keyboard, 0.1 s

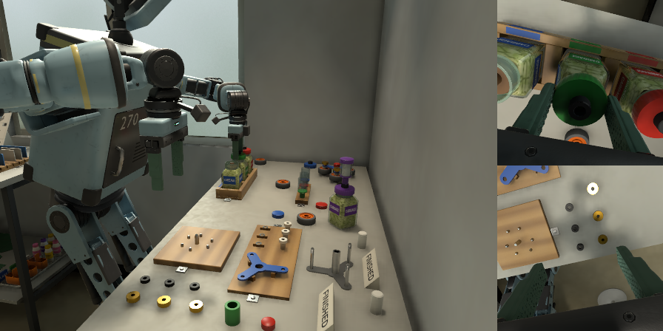R -159 227 692, 0 100 1, -24 1 -97, 80. L -41 362 1377, 0 100 0, 23 0 97, 57. Base. Camera 494, 0 28 96, 100 0 0

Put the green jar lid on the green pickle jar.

L> e11 x6
